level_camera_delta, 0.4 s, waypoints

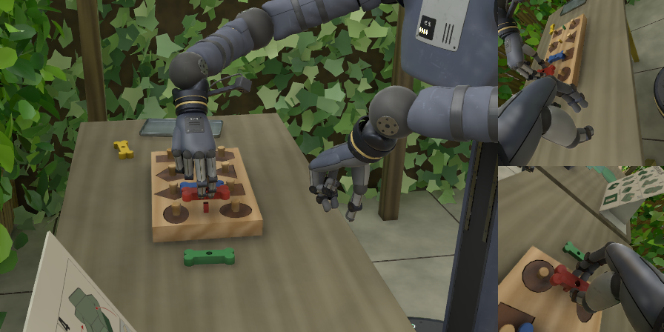R -76 509 1056, 2 100 -4, 14 -4 -99, 16, tips 15 30 124, 24 61 125, 6 62 125, -10 43 56, -22 42 51. L 154 481 929, 0 100 0, 61 -1 -79, 30, tips 14 -25 125, 24 -69 126, 7 -69 125, -10 -40 66, -21 -39 59. Base. Camera 594, 0 40 92, 100 -1 0

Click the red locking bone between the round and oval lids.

R499515500500502500485t502517495i499491497m500492497r500499501l500500500 L500500500500500500499t500499500i500500500m500500500r500500500l500500500 B500500500
